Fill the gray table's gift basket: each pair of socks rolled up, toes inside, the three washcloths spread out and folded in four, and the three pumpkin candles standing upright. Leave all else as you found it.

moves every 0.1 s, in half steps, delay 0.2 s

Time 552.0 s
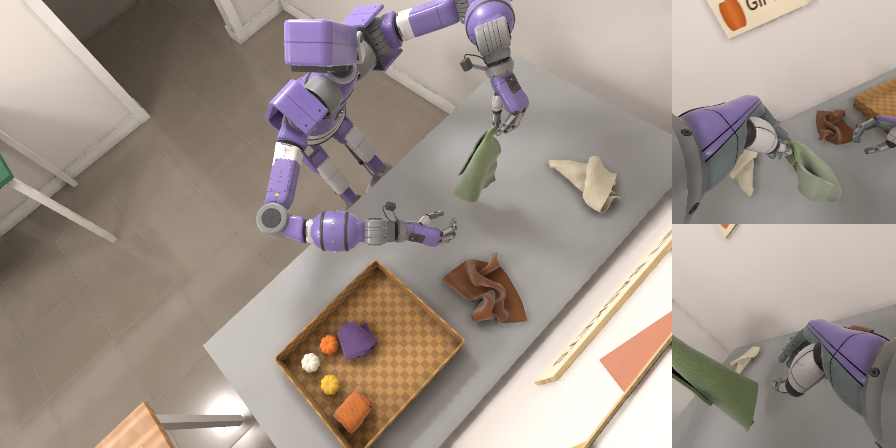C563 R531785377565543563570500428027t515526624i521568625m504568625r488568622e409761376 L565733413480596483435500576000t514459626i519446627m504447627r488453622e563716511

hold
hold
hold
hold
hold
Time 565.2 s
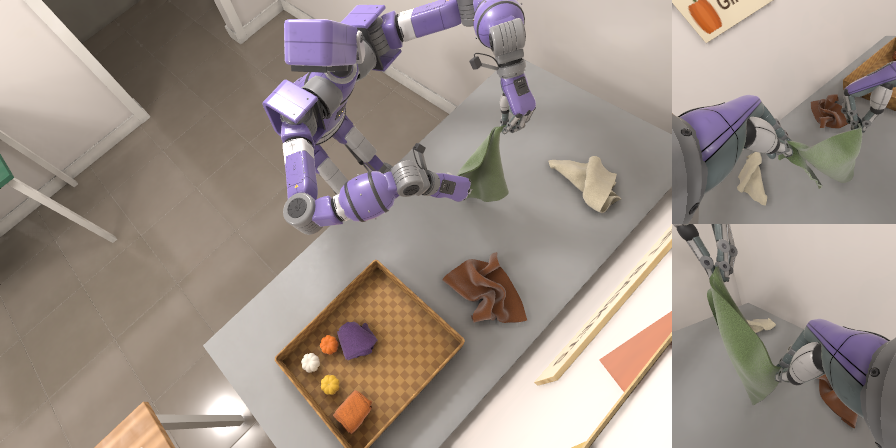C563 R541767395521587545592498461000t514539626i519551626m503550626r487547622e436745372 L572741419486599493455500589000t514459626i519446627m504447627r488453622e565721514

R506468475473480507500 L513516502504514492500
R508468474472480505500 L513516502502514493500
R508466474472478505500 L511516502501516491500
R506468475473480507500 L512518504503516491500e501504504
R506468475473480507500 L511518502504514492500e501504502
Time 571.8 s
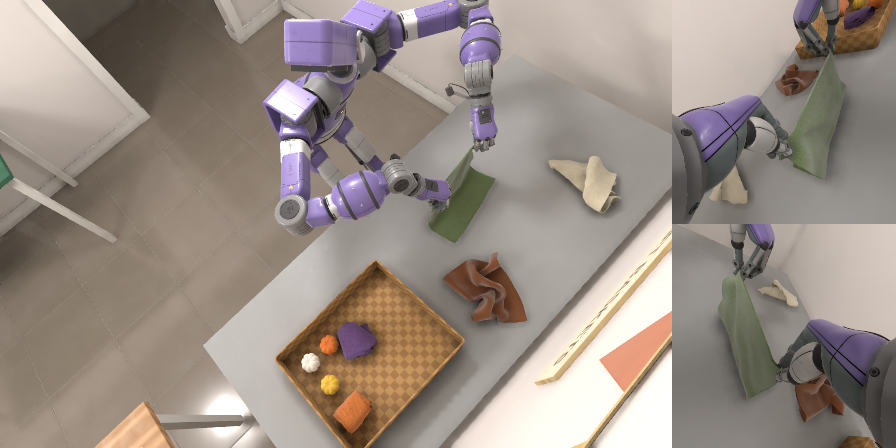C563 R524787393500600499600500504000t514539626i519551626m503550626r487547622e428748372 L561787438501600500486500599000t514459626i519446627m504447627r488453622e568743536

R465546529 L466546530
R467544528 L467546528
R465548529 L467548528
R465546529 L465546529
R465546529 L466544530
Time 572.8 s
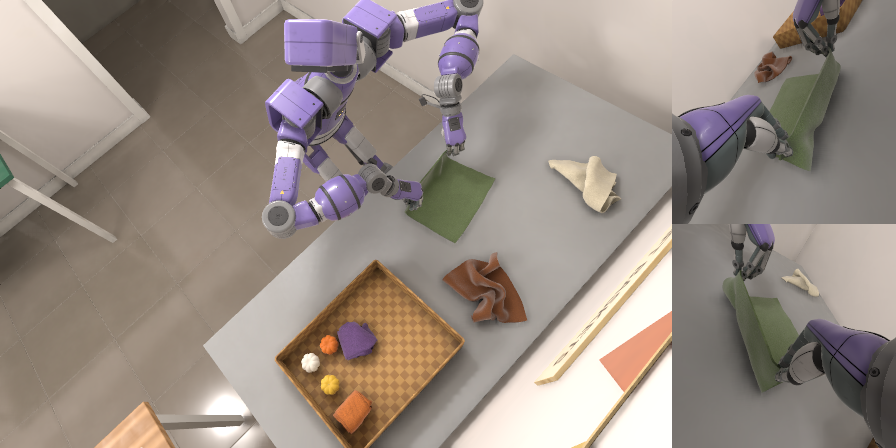C563 R506811408500600499600500503000t514539626i519551626m503550626r487547622e414756374 L543811453501600500485500599000t514459626i519446627m504447627r488453622e565753547

R470536525 L472536524
R474532522 L474532522
R477526518 L477526518
R480522515 L482520517
R487516511 L487514513
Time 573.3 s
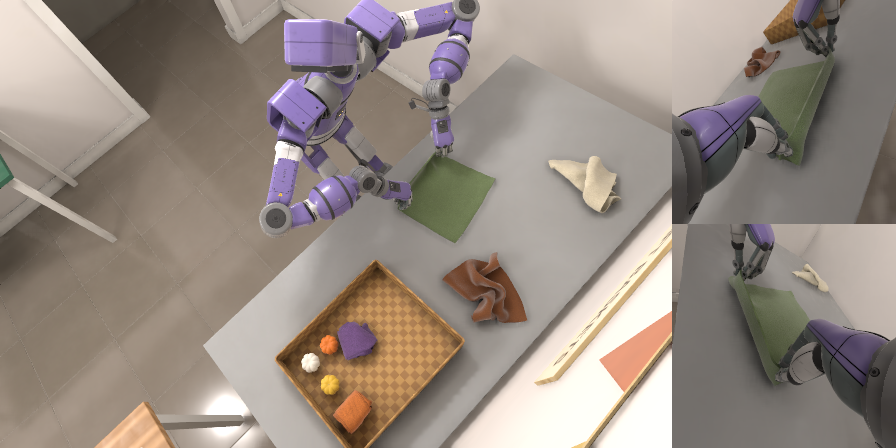C563 R498821414500600499600500503000t514539626i519551626m503550626r487547622e410760376 L535821459501600500485500599000t514459626i519446627m504447627r488453622e563759551

R492510507 L492510507
L497506503
R498502501
hold
hold
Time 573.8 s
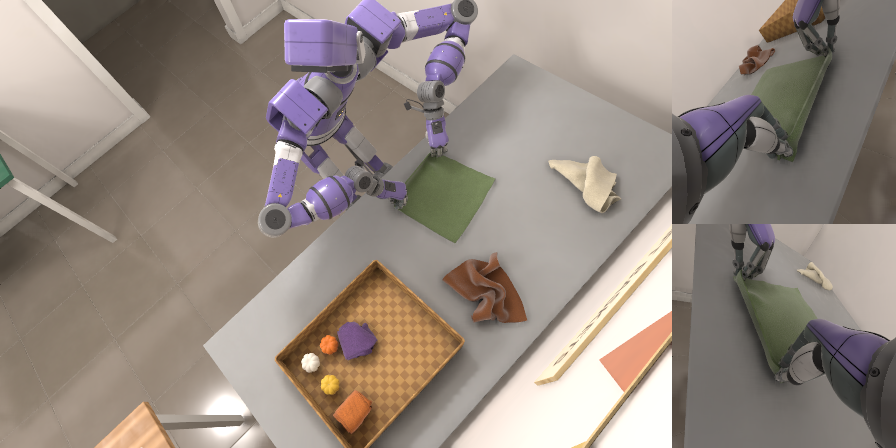C563 R495824417500600499600500503000t514539626i519551626m503550626r487547622e408762377 L532824462501600500485500599000t514459626i519446627m504447627r488453622e562761552

R503494497501504502500 L504494499501498502500e503490495
R508484493501508504500 L509484495503494503500
R516472486502512506500e522486490 L516472486507488502500
R523462480501516508500 L521462482509482503500
R526458477502520512500 L525458479512478504500
R530456475502524512500 L526456478512476504500
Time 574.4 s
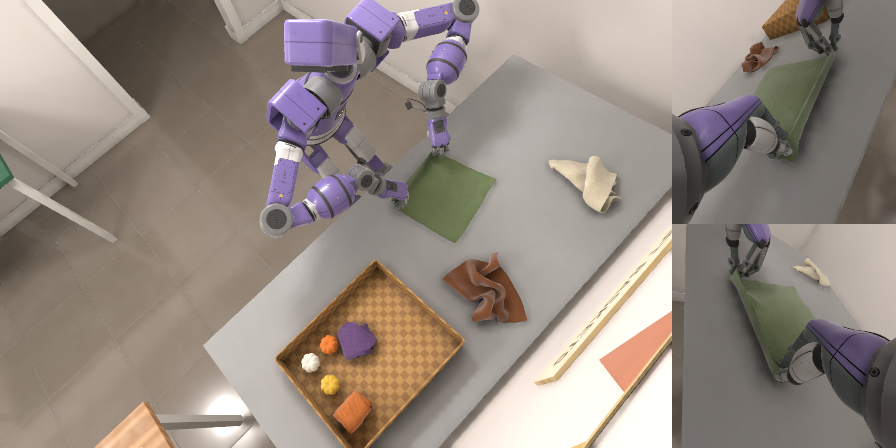C563 R497821416497600500600503498000t514539626i519551626m503550626r487547622e410761376 L534821461499600502481497598000t514459626i519446627m504447627r488453622e563759550

R532456475503524514500 L528456476514476504500
R531456473503524514500 L530458475514476504500
R533460472503524514500 L531460473512476504500
R535462471503526514500 L531462473513474506500e510472454
R535468471504528513500 L533466472513474506500
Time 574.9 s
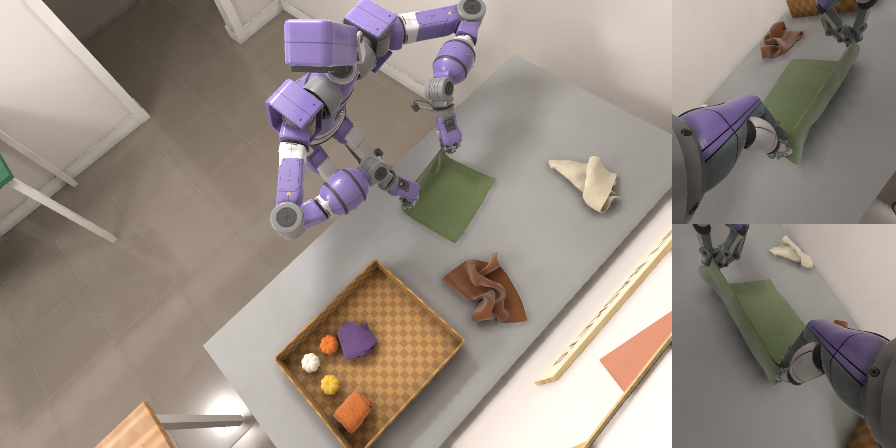C563 R504810410487599504597514478000t514539626i519551626m503550626r487547622e422757373 L541810455494599513461486591000t514459626i519446627m504447627r488453622e567754540

R537470466504528513500 L537470471513472508500
R537476466505528515500 L537476471513472508500
R539478466507528515500e551482502 L537480471513472508500
R540488468507528515500 L537488471511472509500
R537498466506528513500 L537498471511472509500
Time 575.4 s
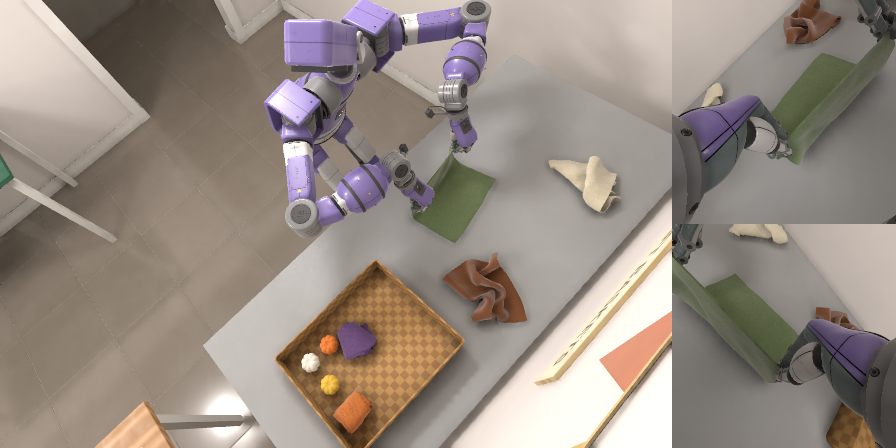C563 R513802402476596513586527457000t514539626i519551626m503550626r487547622e435754373 L549802448483596521442472577000t514459626i519446627m504447627r488453622e569748529

R537508466508528512500 L538508470510472511500
R537514464510528509500 L538516470510472511500
R535524467510526509500 L535524473510474509500
R535530467508524510500 L535530473508474510500e495510468
R533534468508524510500 L535534473506476511500e495510466
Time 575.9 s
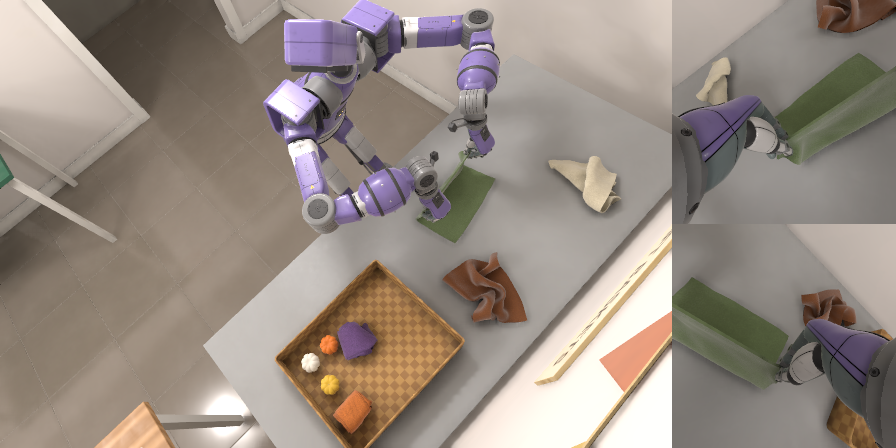C563 R522802394470591528568541440000t514539626i519551626m503550626r487547622e447753374 L558802441467591525429459557000t515459626i519446627m504447627r488453622e569748518

R533536468509524508500 L535538473506476511500
R532540468508524506500 L532540476505478509500
R532540470508522506500 L532542476505478509500
R531544473508518506500 L533542478505480509500
R529544473506516504500 L529544480503484508500
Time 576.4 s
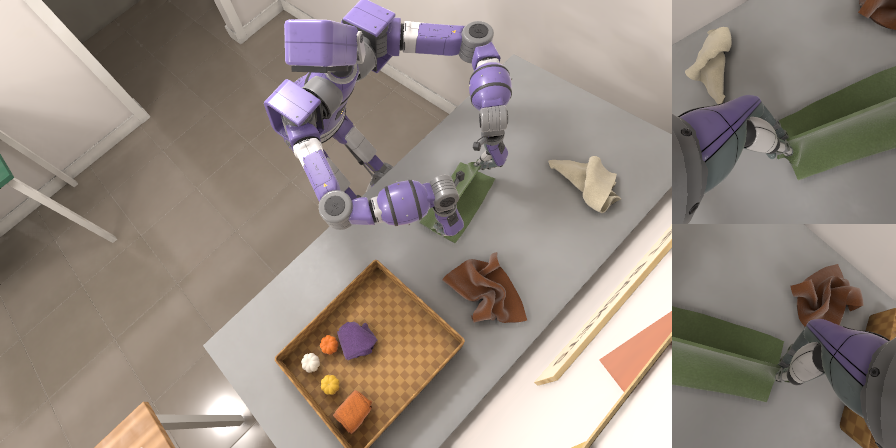C563 R531810386470586542550552431000t514539626i519551626m503550626r487547622e457756378 L566810434453586522423448537000t515459626i519446627m504447627r488453622e567752508

R525544475503512503500 L527544480501488504500
R522540478503508501500 L523540482501492502500
R518532483 L517532488
R511520488 L512522492
R504510494 L505510496
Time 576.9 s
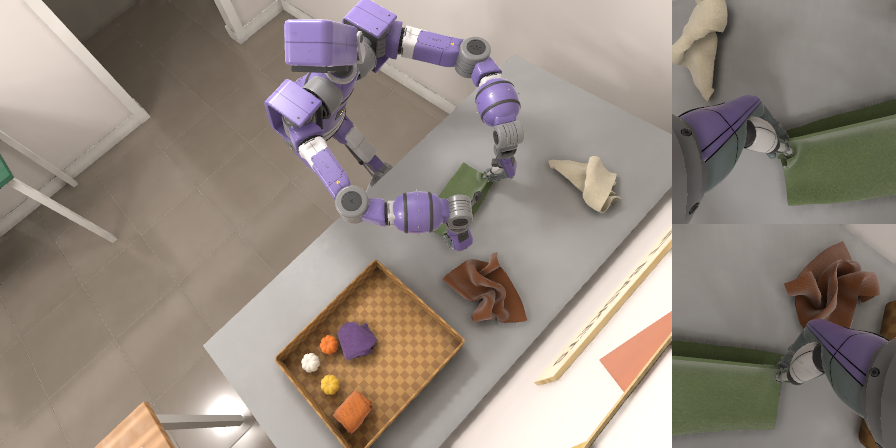C563 R539821380472582551539558428000t514539626i519551626m503550626r487547622e467761384 L573821428445582518422442525000t515458626i519446627m504447627r488453622e564758499

hold
hold
hold
hold
R501498496487500494500t503524490i501487495m501493496e484490489 L504498501496500487500t502474490i501515494m500510495r500499500
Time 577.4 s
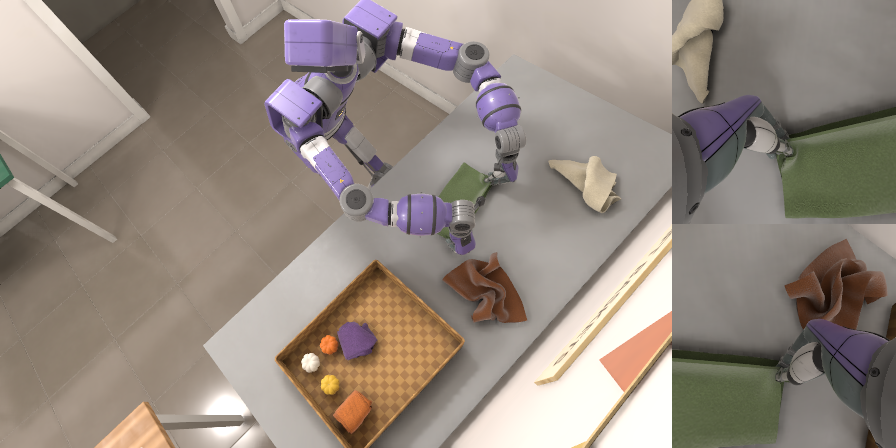C563 R540824379473582551539558428000t514539626i519551626m503550626r487547622e469762385 L574824427445582518422443525000t515458626i519446627m504447627r488453622e563759498

R503496495474502486500t503516494i501493497m501496497r500502500 L506496500491500473500t501483494i501511496m500507496r500498500
R503494495469502483500t501502498i501504499m501506499r500508500 L506496500489500468500t500500498i501501499m500499498r500492500e511484528
R503496495469500483500t500503499i500504501m501502500r500505500 L506496498488500466500t498499498i499504498m501502498r500497500
R502496493469500483500t501498499i500508499m500507500r500508500 L505498496488500466500t498504498i499500498m501496499r500493500
R503498495469500483500t500499500i500504499m500504500r500504500 L506498498488498466500t498502498i499501498m501498499r500498500
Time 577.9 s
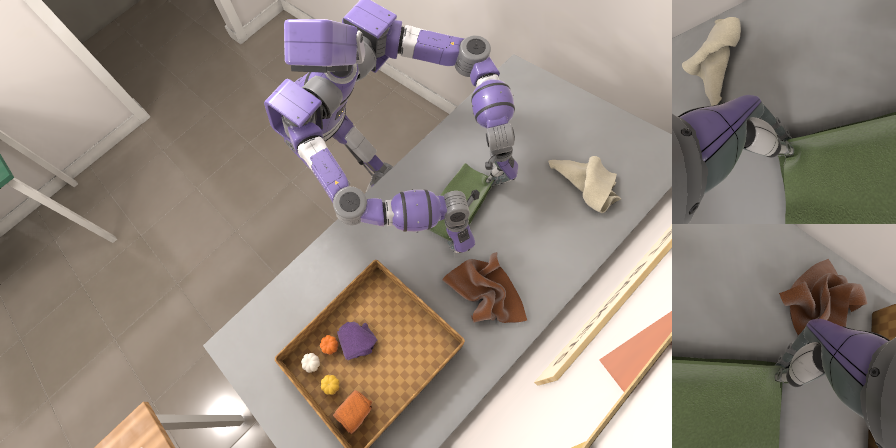C563 R541824377483593533543537418001t515538625i521554626m504554626r487553622e463760381 L577824426464593512412462529000t516460625i522445626m504447626r488448622e565757503

R503498495469500483500t500493499i500507499m500510499r500508500 L506498498488500466500t499507498i499495498m501492499r500492500
R503500497469500483500t500497500i500502500m500502500r500503500 L506498498488500466500t499505499i500496499m500496500r500496500
R504500494469500483500t500493500i500505500m500505500r500507500 L505500496489500468500t500508501i500492501m499493501r500492500
R506502492469500483500t500497500i500503500m500502500r500504500 L509500495489500468500m499495501r500494500
R508500485469500483500t500493500i500507500m500506500r500507500e496504499 L517502494488500466500t501507501i500492501m500492500r500492500e499502498
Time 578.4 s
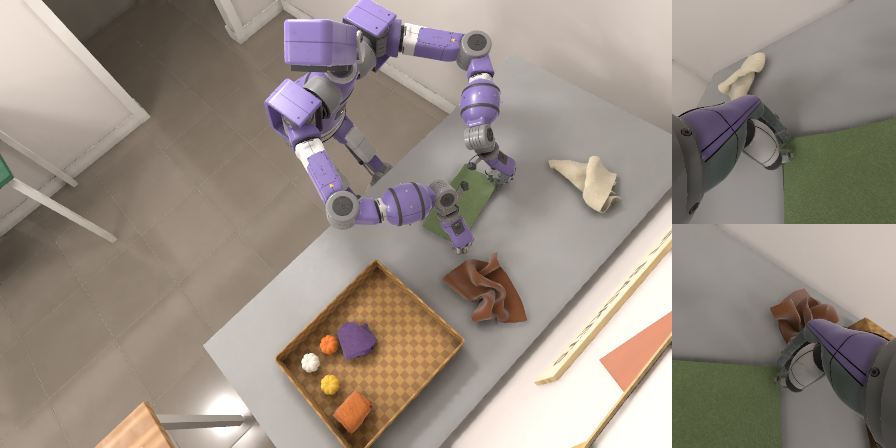C563 R542824374496600508547509412012t515534624i521560625m504561625r487560622e459761379 L579824426491600503405491530011t514466623i521441624m504441625r488441622e566757506

R510496480472500486500t500498500i500502500m500502500r500502500 L521498493490500470500t501502500i500497500m500497500r500497500
R511480482482500491500t500496500i500504500m500504500r500504500 L518482492494500481500t500503500i500496500m500496500r500496500
R507468489 L513466496t500502500m500498500r500498500
R503454491500500500500t500497500i500503500m500503500r500503500 L509452497500500500500t500503500m500498500r500498500
R502454493503500501500 L506454500501500504500r500499500
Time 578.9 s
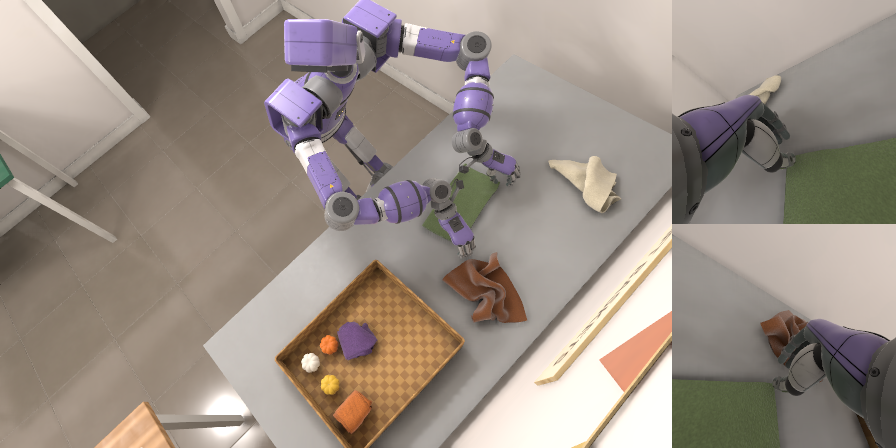C563 R545821370507599486546485413025t515527624i521567625m504567625r487567622e458762379 L584821424515599495406515530025t515473624i521433625m504433625r488432622e566757506

R503466495503500501500 L506468498501500504500
L502488499
hold
hold
R499500504503496501500t500497500i500503500m500503500r500502500 L500498500503504501500t500501500i500498500m500498500r500499500
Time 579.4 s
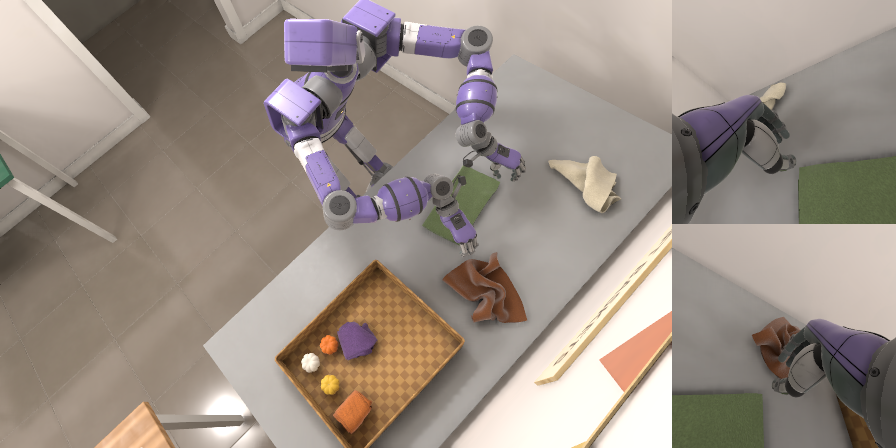C563 R545813368507599488546486412029t515525624i521569625m504569625r487570622e457758378 L585814423513599496406513530029t515475624i521432625m504432625r488431622e567753507

R496500508503494501500t500495500i500505500m500505500r500505500 L499496498503510501500
R489498510503490501500 L497492497503518503500m500499500r500499500
R484498514503484503500 L495490497504524505500
R479496518503480503500e473486488 L494488496506530504500e506480517
R475496521503478503500 L494486494506534506500
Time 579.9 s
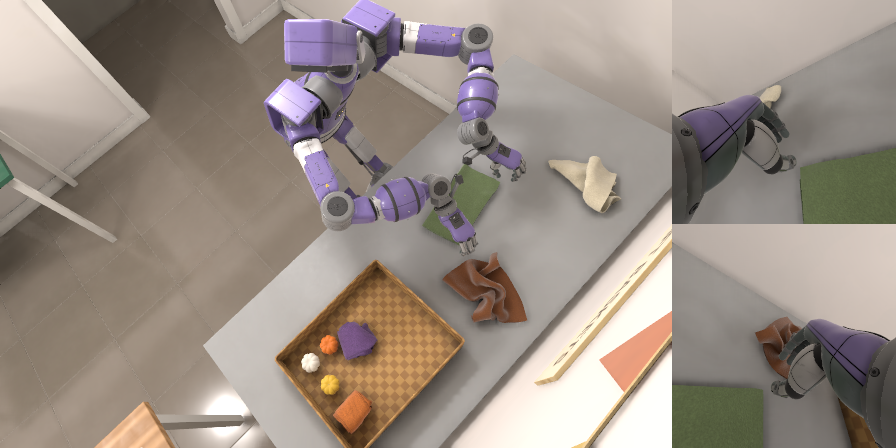C563 R544813370506599490551488415038t515521624i521574625m504574625r487574622e456758378 L585813423511599497409511539031t515476624i521430625m504430625r488430622e567753508

R474496522504478505500 L496486495506538506500
R475496521504478505500 L496486495507538508500
R475496521506476504500 L496486495507538508500
R475496521506476504500 L494484494507536508500
R474496522506478504500 L492486494506536506500
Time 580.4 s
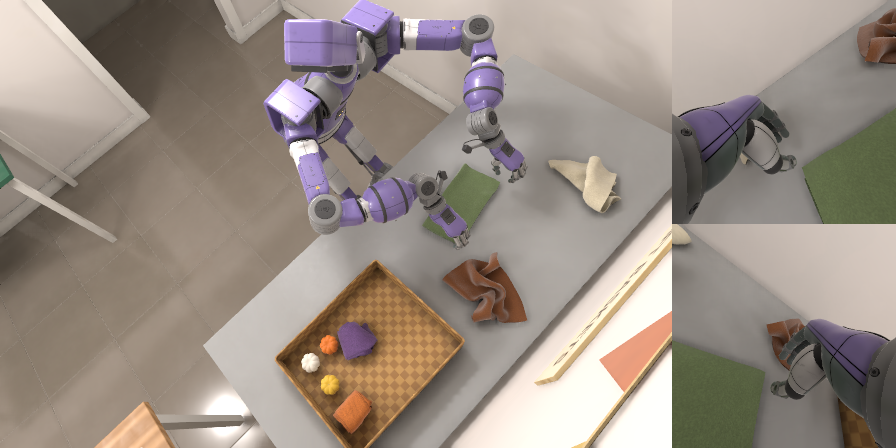C563 R538812376504600493567492426038t515520624i521574625m504574625r487574622e447756375 L583809422504600500425503566031t515476624i521430625m504430625r488430622e568748513

R475496521505478503500 L494486494506538506500e501484502
R475498521505476503500 L494486494505538509500e501484502
R475498521504476505500 L494484494504536507500
R475500521503478503500 L494486494502536506500
R479500520503478501500 L493482492499538504500
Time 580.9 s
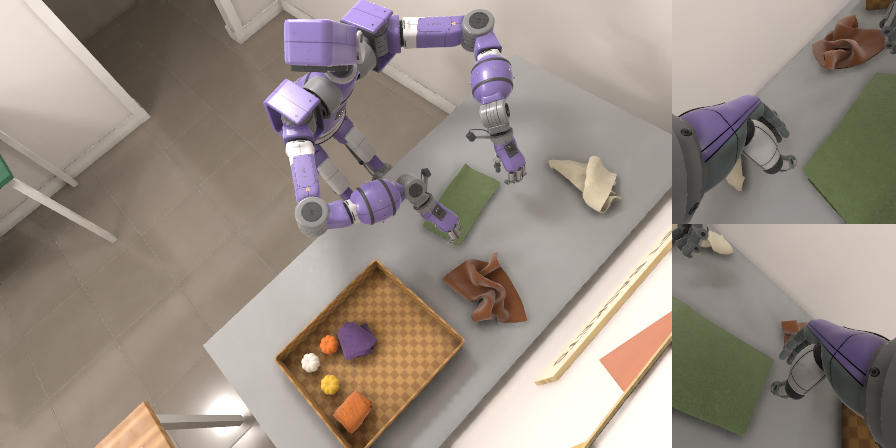C563 R531811381502600498582497442038t515520624i521574625m504574625r487574622e439754373 L581805420499600505451495587031t515476624i521430625m504430625r488430622e569745514

R481504519502478499500 L490484495495536504500
R483506518501478497500 L489484493491536503500
R484506516501480496500e472496499 L489486493488536502500
R486508515498480494500e477494499 L487484492488538502500
R486508515498478494500e475498500 L487484492488536502500
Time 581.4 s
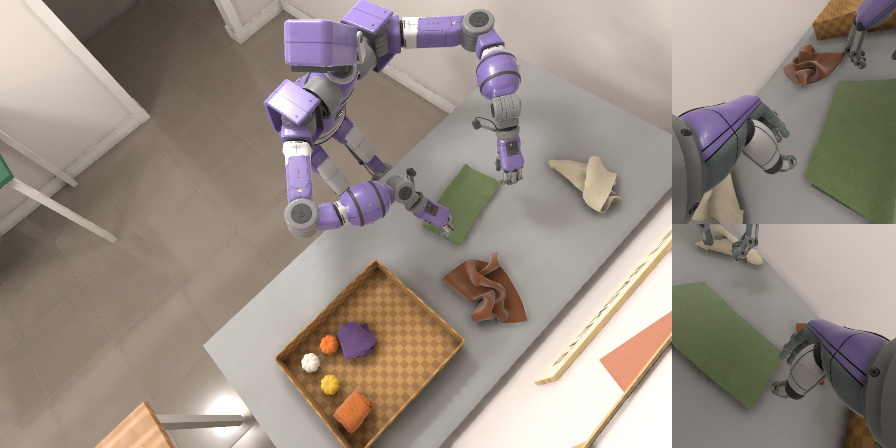C563 R526812386503600500591498459038t515520624i521574625m504574625r487574622e432754372 L579801418497600502482497598031t515476624i521430625m504430625r488430622e569745515

R484508516500478494500 L487484492486536503500
R484508514501480496500 L489484491486536503500
R486508515499480496500 L489484491486536503500
R486508515498478494500 L489486491486536503500
R486508515500478494500 L489486491485536501500
